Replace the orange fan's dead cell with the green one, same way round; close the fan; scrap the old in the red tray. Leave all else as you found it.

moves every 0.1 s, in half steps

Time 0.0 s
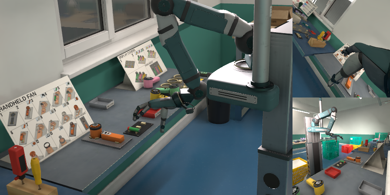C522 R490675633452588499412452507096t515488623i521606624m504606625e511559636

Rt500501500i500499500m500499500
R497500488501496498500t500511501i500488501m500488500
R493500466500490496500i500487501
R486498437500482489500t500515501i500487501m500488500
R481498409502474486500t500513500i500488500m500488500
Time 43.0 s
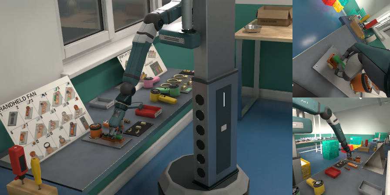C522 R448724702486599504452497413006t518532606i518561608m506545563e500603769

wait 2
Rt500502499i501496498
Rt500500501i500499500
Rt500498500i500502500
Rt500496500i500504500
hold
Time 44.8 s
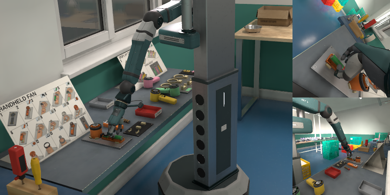C522 R447722702487599504451497413009t518530606i518564608m506544574e500601769

Ri500495500
Ri501496500
Rt500501500
Rt500498500i500499500
Rt500501499i500496498m500500499
Rt500502499i500496498m500500498
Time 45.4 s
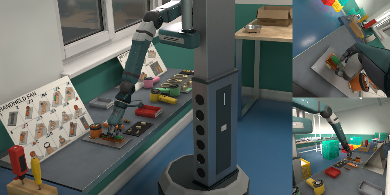C522 R447722702487599504451497413002t518534606i518558608m506544574e500601769

Rm500500497
Rt500502499i500497499
R502502501
R502506501i500497499m500500499
R501512503t500500501i500502501m500500502
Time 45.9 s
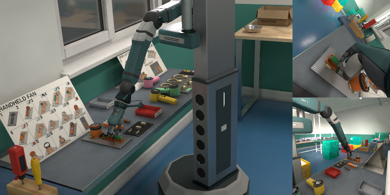C522 R447722702487599504451497413000t518537605i519555606m507544571e500601769

R503516503t500500502
R503522503501500498500i499504502
R501526503t500498502i499502502m500500502
R499526502t500500501i500498500m500500501
R501530503t501501501i501496499m500500498
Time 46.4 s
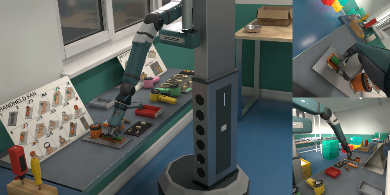C522 R447724702487599504450497413000t517537603i519557607m507544574e500604769

R500530504
R500530504m500500497
Ri500497500
hold
hold
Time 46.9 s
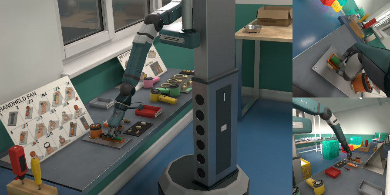C522 R447724702487599503450496413000t517537602i519557606m507544570e500605769

R499520506t501500503i500498500
R499512506t501495504i500504501m500500502
R499502506t501490504i499510501
R499492506t500488504i498512501
R498484504t500489504m500500503
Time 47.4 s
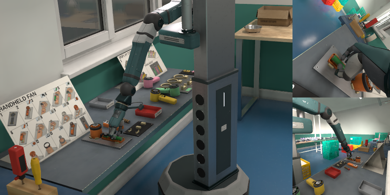C522 R448724702487599504450498413010t517529606i518566607m507544572e500603769

R497476503t500495501
R500472504
R500466509500500500500
R503454512
R506446516
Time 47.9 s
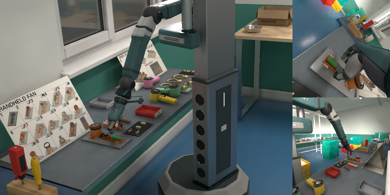C522 R448715704487599504450497413017t517524607i517570607m507544575e500593769

R505452513
R502466510502500501500
R500484504
R499494502
hold
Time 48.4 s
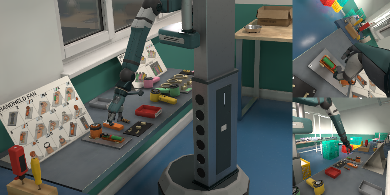C522 R448708706486599505450497413017t517524607i517570607m507544575e500585770

hold
R502500501500500500500i500500501
Rt500498504i500504506m499500504
Rt500489513i500515515m498505522
R500500500t500475517i501528516m498527543
Rt499468512i503530510m499552545
Ri503519502m500553529
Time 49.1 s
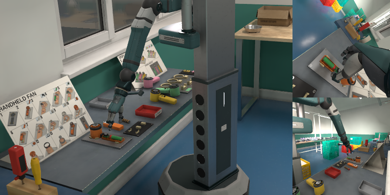C522 R448708706486599505450497413064t517502624i518598625m505564616e500584770

Rt498487500
Rt499494499i502502500m499520500
hold
Rt500501500i501499500m500501500
R499498513t500515501i500486501m500488500
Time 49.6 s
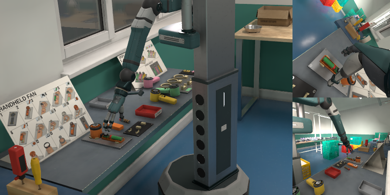C522 R448708706486599505450497413096t516488623i521605624m504605625e500584770

R495494533501500503500i500484501m500488500
R490490559502500505500t499514500i500487500m500488500
R486488583506502507500t499511500i500489500m500488500
R481492599507504505500t499506500i500495500m500488500
R480498602506510502500t500507500i500495500m500495500
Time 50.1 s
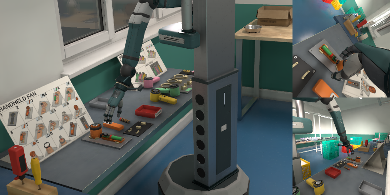C522 R446706720483598507450498414064t515507624i521586625m504587625e496577776

R479510598503514499500t500505500i500496500m500495500
R480524592502516496500t501513499i500492499m500497499
R485536570502512496500t500502500i500497500m500497500
R492540538501506498500t501513498i500491499m500495499
R495530515t500496500i500502500m500500501
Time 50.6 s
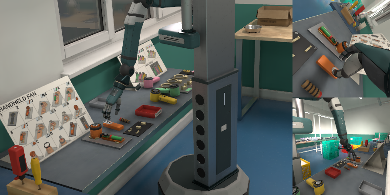C522 R442712742485598511440500420046t515517624i521578625m504580625e490578782

R498514506i500502500m500501500
R499504502500500500500
hold
R500500500
R500508500
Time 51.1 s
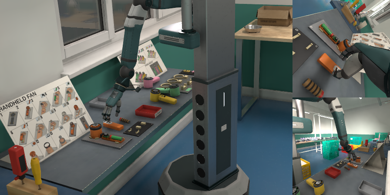C522 R442714742485598511440500420051t515514624i521580625m504580625e489580782

R500524500
R500536500
R500538500
R500532500
R502528501
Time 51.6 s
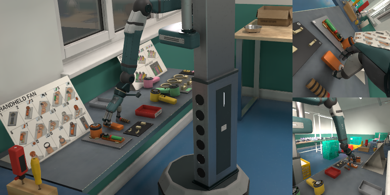C522 R442722742485598511440500420051t515514624i521580625m504580625e488587781

R500518500
hold
R500500500
hold
Rt500502500i500499500m500499500
Rt500505500i500495500m500495500
hold
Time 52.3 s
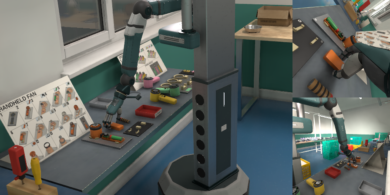C522 R442725742485598511440500420049t515515624i521579625m504579625e488590781

Rt500505500i500495500m500495500
Rt500504500i500496500m500495500
Ri500496500m500496500
Rt500503500i500496500m500495500
Rt500503500i500496500m500496500
